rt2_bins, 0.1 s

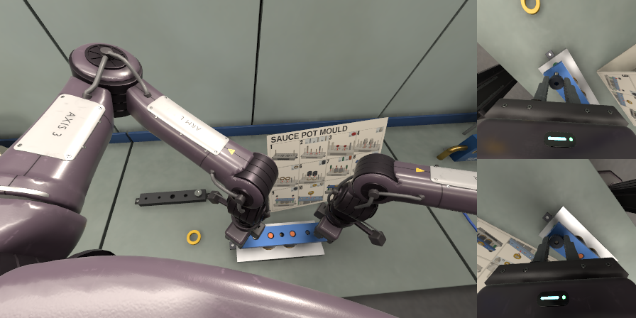R 352 -187 979, 0 1 -100, -89 45 0, 28. L 287 32 1006, 0 0 -100, 92 -39 0, 29. Base. Camera 128 16 1584, 57 13 -81, 21 -98 0

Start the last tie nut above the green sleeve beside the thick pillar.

0 128 128 128 128 128 128 212 128 128 127 128 128 128 213 128 128 128
